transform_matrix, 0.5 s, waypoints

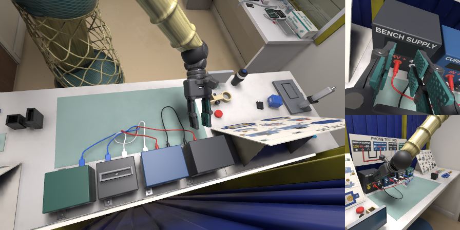R 970 -83 932, 70 -47 -54, -56 -83 -1, 32. Base. Camera 980 -389 1426, -17 45 -88, 73 65 20
matrix: 0.443 -0.555 0.704 0.970 -0.304 -0.832 -0.465 -0.083 0.844 -0.008 -0.537 0.932; gripper: 0.032
base: 0.000 0.000 0.000

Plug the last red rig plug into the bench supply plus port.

matrix: 0.624 -0.557 0.548 0.904 -0.423 -0.831 -0.362 -0.040 0.657 -0.006 -0.754 1.006
